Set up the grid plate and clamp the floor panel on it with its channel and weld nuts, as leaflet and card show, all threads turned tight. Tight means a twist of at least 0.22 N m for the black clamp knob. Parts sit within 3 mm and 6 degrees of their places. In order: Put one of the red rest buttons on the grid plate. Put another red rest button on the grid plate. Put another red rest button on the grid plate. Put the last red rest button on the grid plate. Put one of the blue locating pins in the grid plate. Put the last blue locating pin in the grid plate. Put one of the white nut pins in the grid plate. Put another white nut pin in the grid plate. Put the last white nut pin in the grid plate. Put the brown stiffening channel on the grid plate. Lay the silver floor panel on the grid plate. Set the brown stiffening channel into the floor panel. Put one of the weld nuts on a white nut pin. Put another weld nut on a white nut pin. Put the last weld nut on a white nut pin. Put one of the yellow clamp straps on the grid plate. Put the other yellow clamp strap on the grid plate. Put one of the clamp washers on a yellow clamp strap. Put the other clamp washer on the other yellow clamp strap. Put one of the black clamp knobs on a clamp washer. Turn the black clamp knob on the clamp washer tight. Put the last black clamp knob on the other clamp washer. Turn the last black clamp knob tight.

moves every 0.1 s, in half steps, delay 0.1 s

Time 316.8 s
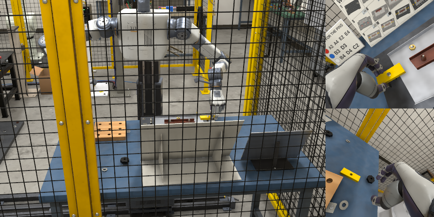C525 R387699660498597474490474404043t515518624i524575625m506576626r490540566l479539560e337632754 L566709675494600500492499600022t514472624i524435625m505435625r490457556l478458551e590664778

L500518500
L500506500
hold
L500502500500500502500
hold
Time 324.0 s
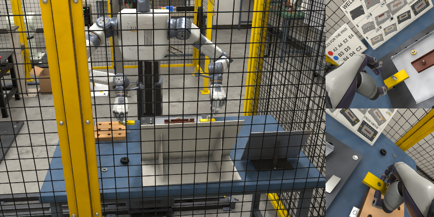C525 R454708658500600500504500400013t518527607i517565608m506545563r490542556l478541551e373654713 L566699675493600500492500600035t515478624i524428625m506428625r490460566l478461559e593661777

R600466535500496500500e574510462
R590472532500496500500e571510470
R575478526500496500500e563508477
R559490523e553508485
R549502520502498500500e546510492
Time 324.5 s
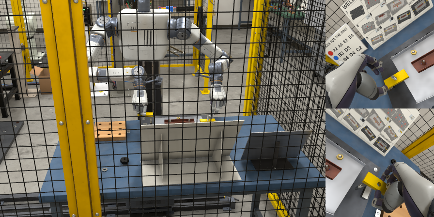C525 R477702666500600500507500400013t518527607i517565608m506545563r490542556l478541551e391656705 L566699675493600500492500600035t515478624i524428625m506428625r490460566l478461559e593661777

R533518512e528512499
R516528505e514514505
R504522502e502510506
R500508500e498502502
hold
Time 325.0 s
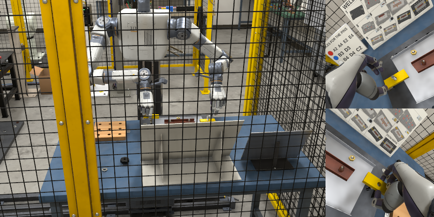C525 R482706668500600501508501400013t518527607i517565608m506545563r490542556l478541551e397659705 L566699675493600500492500600035t515478624i524428625m506428625r490460566l478461559e593661777

hold
R500498500500496494500
R498498500499494490500
R496500500499494490500
R498504500
